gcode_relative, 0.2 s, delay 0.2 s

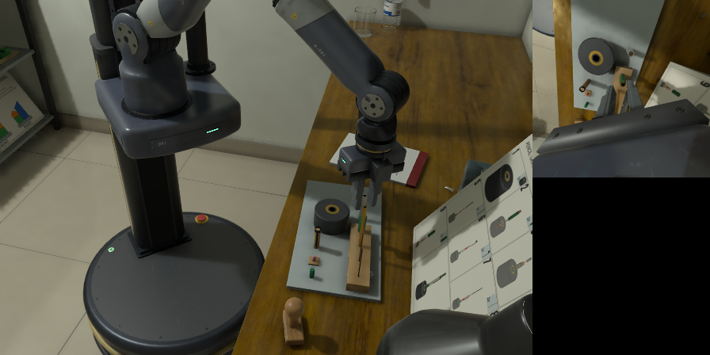R 537 248 106, 0 0 -100, 15 99 0, 22. Base. Camera 1078 -259 716, -69 38 -61, 47 88 1

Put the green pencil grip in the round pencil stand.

G4 P0
